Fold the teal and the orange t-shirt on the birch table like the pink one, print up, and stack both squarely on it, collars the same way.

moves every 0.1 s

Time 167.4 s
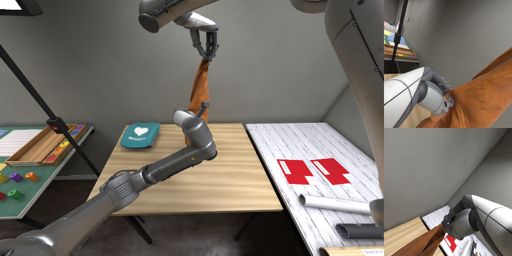C540 R513531395520597510588478543000t519550633i526560637m507554634r489552631e542481312 L497590387534547582592501461001t518454631i525436635m506437635r488441632e438616307

R509499498501492500500t501517492 L488490494496507502500t501484493e484496503
R509499499501492499500t501517492 L489489495495507502500t501483493e484494504
R510498499500492499500t501517492 L490489496495507502500t501483493e486493504
R511499498500491500500t501517492 L491489497495508503500t501483493
R511500498500491500500t501517492 L491488498496508503500t501483493
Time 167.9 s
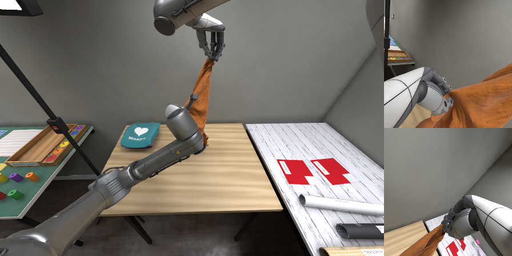C540 R518531396519597514579477557000t519550633i526560637m507554634r489552631e553477310 L491585385543556571585501448001t518453632i525436635m506437635r488441632e430613308

R510499498501491500500t501517492 L492488498498509504500t501483492m500507497
R511499498502491500500t501517492 L492489499499509505500t501483492
R512500497502490501500t501517492e522496494 L493489500499509505500t501483492r500501500
R512501497502490501500t501517492 L493489500500510505500t501483493
R513500497503490501500t501517492 L494489499500510505500t501483493
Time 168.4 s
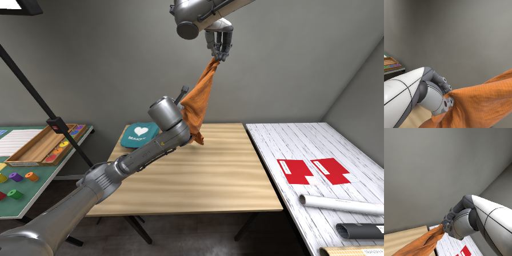C540 R524531395516597520567475570000t519550632i526559637m507554634r489552631e565474306 L487579384550562561574506433001t518453632i525436635m507437635r488441632e422609310

R513501496503490501500t501517492 L494489499500510505500t501483493e481488503
R513502496502490501500t501517492 L495488499500510505500t501483492
R512503496502490501500t501517492 L494488500499510505500t501483492i497515494m499508497r500501499
R512503496503490501500t501517492 L494489500499511505500t501483492
R511503496503489501500t501517492 L495489500500511506500t501483492
